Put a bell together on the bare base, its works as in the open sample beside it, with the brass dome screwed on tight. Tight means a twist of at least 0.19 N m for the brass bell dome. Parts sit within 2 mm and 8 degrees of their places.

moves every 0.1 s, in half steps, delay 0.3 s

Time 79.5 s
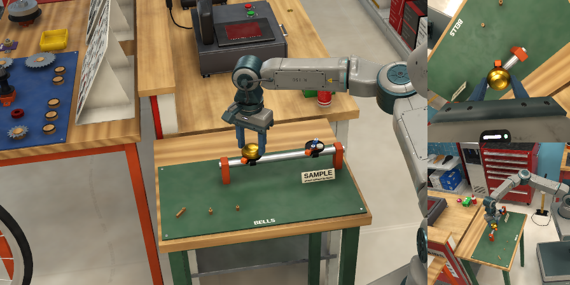C537 R502744562499600500418499557052e585684531

R502506500498614498500
R502508500498616500500e496488496
R502508500500616500500
R502508500500616498500
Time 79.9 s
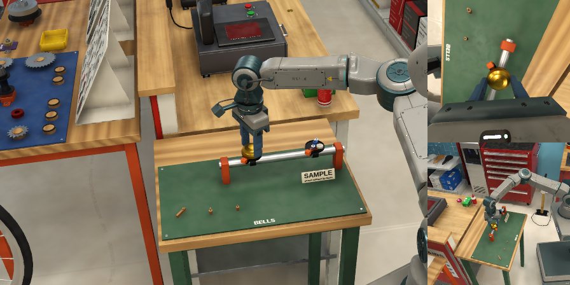C537 R502744562500600501462499592052e585681530

R502508500498616498500
R502508500498616498500
R502508500500616498500e492482492
R502508500500616498500
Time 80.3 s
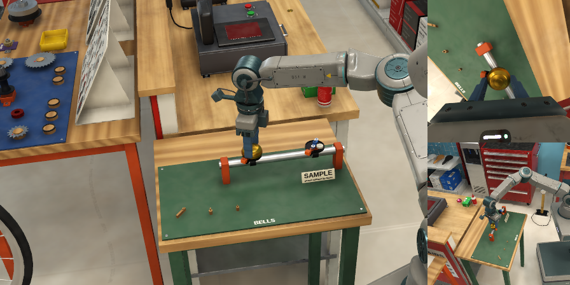C537 R502744562500600500540500592052e584677529

R500508498500618498500
R500508498500618498500
R500508498500616498500
R502508500498616498500
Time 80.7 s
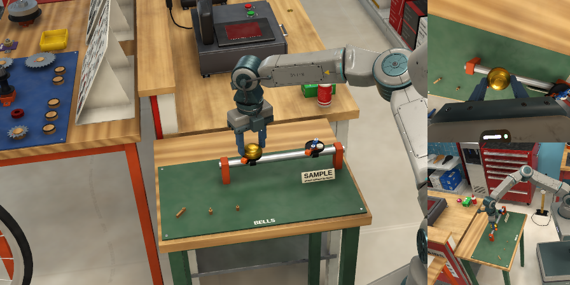C537 R502744562500600500594500535052e582673527

R502508500498616500500e487482489
R502508500498616500500e487482487
R500508500500616498500e485480485
R500508500500614498500
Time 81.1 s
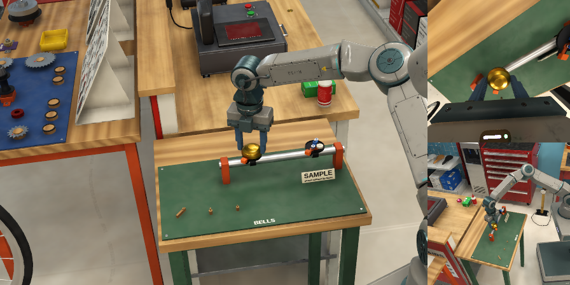C537 R502744562500600500590500456052e579667523

R500508500498594498500
R500508500498570500500
R500506500498538500500
hold
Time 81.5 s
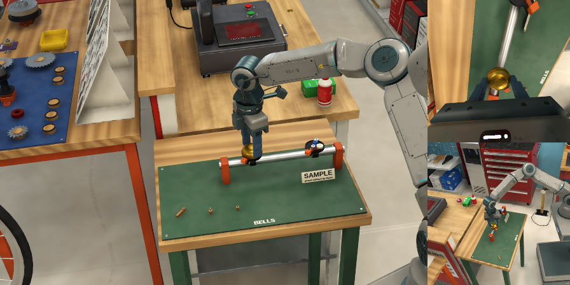C537 R502744562500600500533500406052e576662520

R500506500500502500500
hold
hold
R500502500500476500510
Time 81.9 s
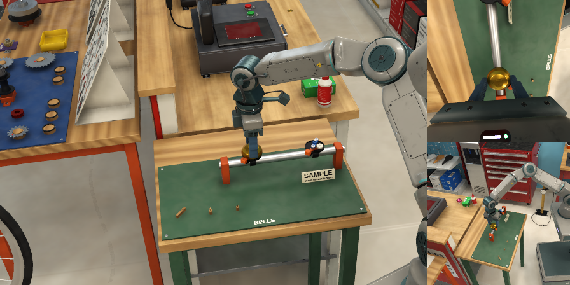C537 R502744562500600500510500400052e575660519

R500498500500448500500
R500498500500414500500
R502498500500390500500
R500500500500378500500e519530521
R500500500500376500500
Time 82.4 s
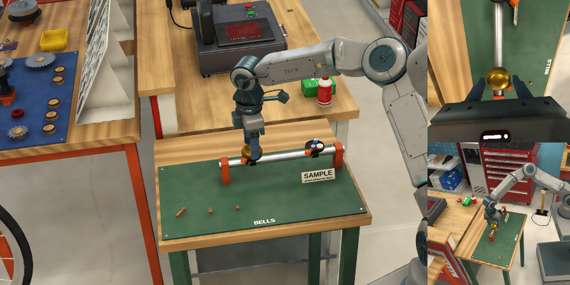C537 R502744562500600500525500403062e576661519

R500500500500376500500
R500500500500376500500
R500500500500376502500
R500500500500374502500e515532517
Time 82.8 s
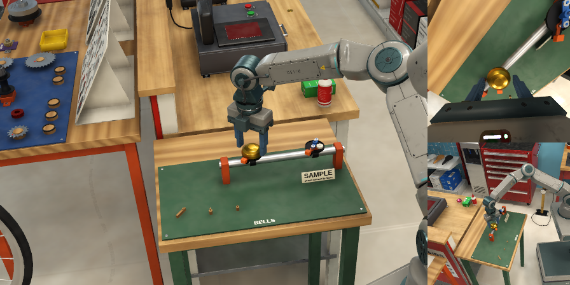C537 R502744562500600500587500451062e579666523

R502500500500374500500
R500500500500376500500
R500500500500376500500
R500500500500376502500
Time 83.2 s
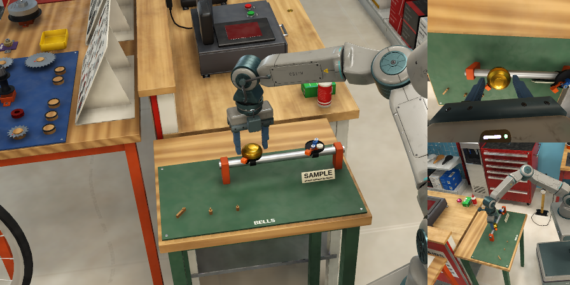C537 R502744562500600500594500534062e582671526

R500500500500376502500e511528513
R500500500500376500500
R500500500500374500500
R500500500500374500500
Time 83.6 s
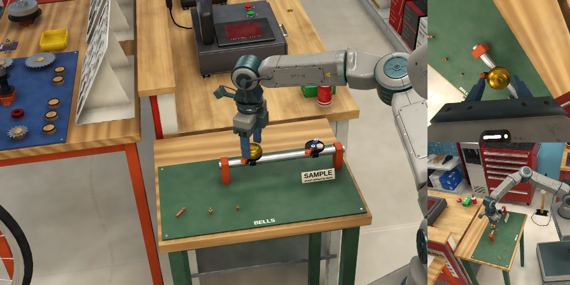C537 R502744562500600500535500594062e583676528

R500500500500376500500e503530510
R500500498500376500500
R500502500500376500500
R500500500500374500500
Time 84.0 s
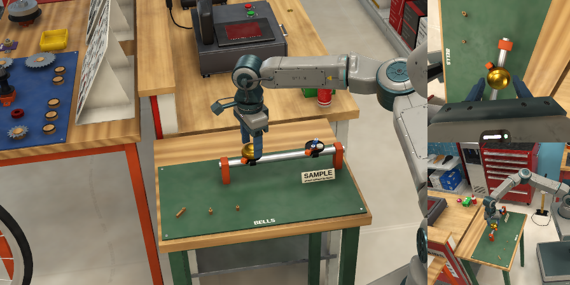C537 R502744562500600500451500587062e585681530

R500502500500374500500
R500502500500376500500e500522506
R500502500500376500500
R500500500500380500500
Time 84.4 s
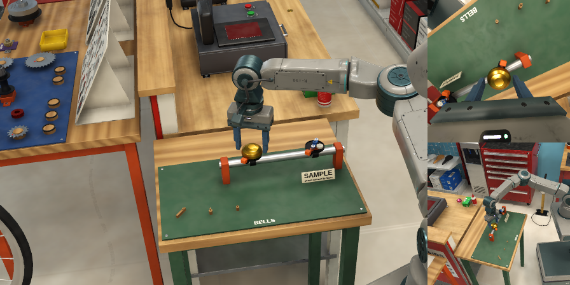C537 R502744562500600500402500520062e585686532

R500498500500400500500
R500500498500430500487
R500502500500482500500
R500504500500534500500e498504502
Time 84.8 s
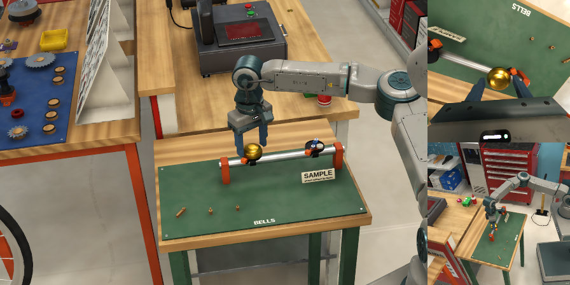C537 R502744562500600500421500439062e585690533

R500506500500582500500
R500506500500610500495
R500508500498624500500
R500508500498626500500e498490498
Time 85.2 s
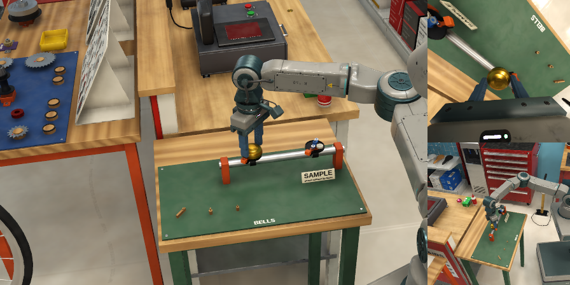C537 R502744562500600500434500425053e585690533

R500508500498626498500e500490496
R500508500500628498500e498488496
R500508500500628498500
R500508500500628498500
